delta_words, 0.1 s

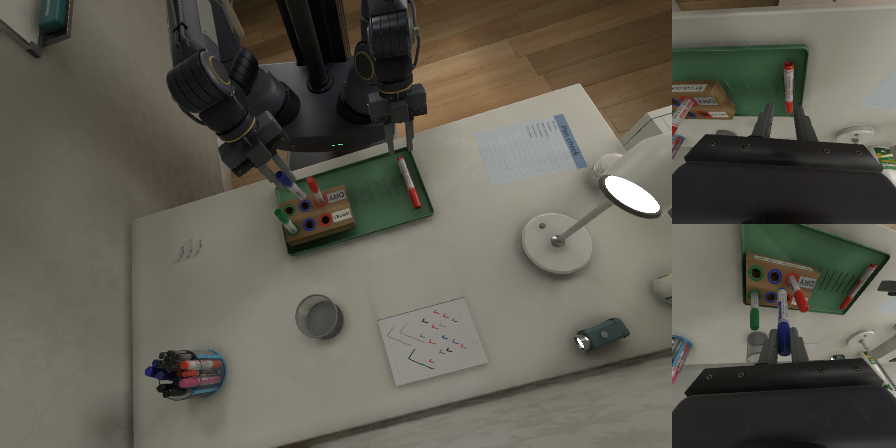R -200 575 322, 31 92 -26, 84 -13 53, 16. L 26 675 437, 5 90 -44, 99 0 11, 29. Base. Camera 774, -16 92 36, 99 17 0

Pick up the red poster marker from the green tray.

R right 3 down 20 near 1 tipaway 4 ccw 4 tipleft 6 close 16 L down 28 away 3 tipaway 1 ccw 7 B500500500
